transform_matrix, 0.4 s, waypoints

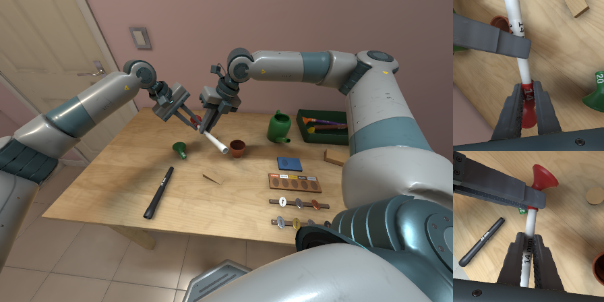R 583 -163 183, 23 41 -88, 7 -91 -41, 14. L 648 -149 169, 1 -52 -85, -18 84 -52, 17. Base. Head -26 46. Camera 129 -37 546, 63 -30 -72, -43 -90 0
right matrix: 0.971 0.068 0.231 0.583 -0.034 -0.912 0.410 -0.163 0.238 -0.405 -0.882 0.183; gripper: 0.014
left matrix: -0.984 -0.179 0.010 0.648 -0.157 0.837 -0.524 -0.149 0.085 -0.517 -0.852 0.169; gripper: 0.017
base: 0.000 0.000 0.000
head: -0.450 0.798

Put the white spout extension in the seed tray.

right matrix: 0.967 0.061 0.247 0.594 -0.046 -0.913 0.404 -0.162 0.251 -0.402 -0.880 0.182; gripper: 0.000
left matrix: -0.985 -0.172 -0.009 0.631 -0.142 0.838 -0.527 -0.153 0.098 -0.518 -0.850 0.172; gripper: 0.000
